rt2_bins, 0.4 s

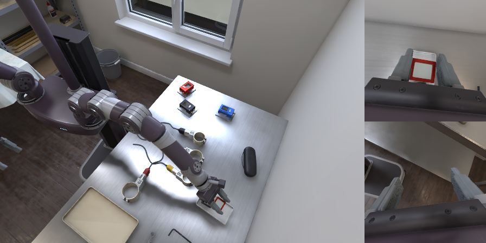R 354 -61 948, -3 68 -73, 87 38 32, 94. L 184 870 910, 20 72 -66, 97 -26 1, 47. Base. Camera 440 793 1798, -54 -21 -82, -37 93 0

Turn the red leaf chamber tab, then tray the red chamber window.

0 128 128 128 128 128 128 0 125 133 109 127 128 134 155 128 128 128
